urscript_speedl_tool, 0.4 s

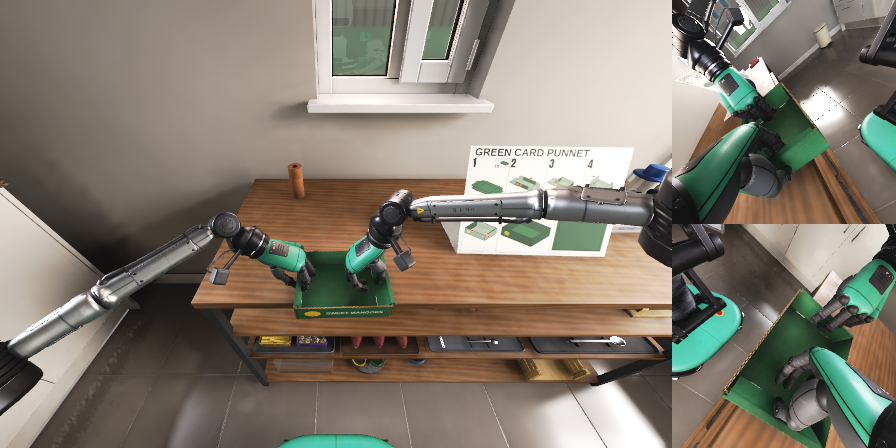R 85 473 313, 35 94 1, -94 35 -4, 18, tips 14 31 122, 24 64 125, 6 64 125, -10 40 66, -21 39 59. L -94 477 310, 11 99 0, -99 11 0, 3, tips 15 -42 121, 24 -60 125, 2 -60 125, -10 -43 56, -22 -42 51. Base. Head 0 35. Camera 508, 0 67 75, 100 0 0

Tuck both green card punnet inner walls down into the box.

speedl(in_tool([0.000, -0.010, -0.005, -0.25, 0.01, -0.01]), a=5) # right
rq_move(226) # right
set_thumb([0.001, 0.023, 0.000]) # right
set_index([-0.002, -0.015, 0.000]) # right
set_middle([0.000, -0.011, 0.000]) # right
set_ring([0.000, 0.000, 0.000]) # right
set_little([0.000, 0.000, 0.000]) # right
speedl(in_tool([0.000, 0.000, 0.000, 0.00, 0.00, 0.00]), a=5) # left
rq_move(255) # left
set_thumb([0.000, 0.000, 0.000]) # left
set_index([0.000, 0.000, 0.000]) # left
set_middle([0.000, 0.000, 0.000]) # left
set_ring([0.000, 0.000, 0.000]) # left
set_little([0.000, 0.000, 0.000]) # left
set_base([0.000, 0.000, 0.000])
set_head([0.00, 0.00])
